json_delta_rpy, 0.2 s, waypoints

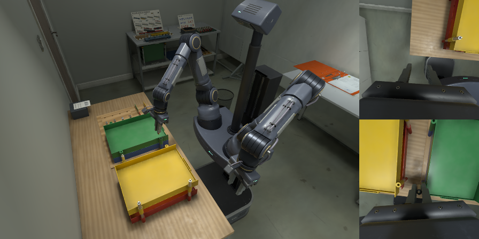R 421 -127 197, 17 3 -99, 20 -98 0, 13. L 302 381 281, 14 0 -99, -1 -100 0, 40. Base. Camera 680 663 977, -34 -68 -65, -90 44 0

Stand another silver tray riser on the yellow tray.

{"right": {"position": {"x": -9.9, "y": 52.8, "z": -7.6}, "rotation": {"roll": 0.0, "pitch": 0.1, "yaw": 3.0}, "grip": 0.00}, "left": {"position": {"x": 0.1, "y": 0.4, "z": -0.2}}, "base": {"forward": -0.2, "left": -0.1, "turn_left": 0.0}}
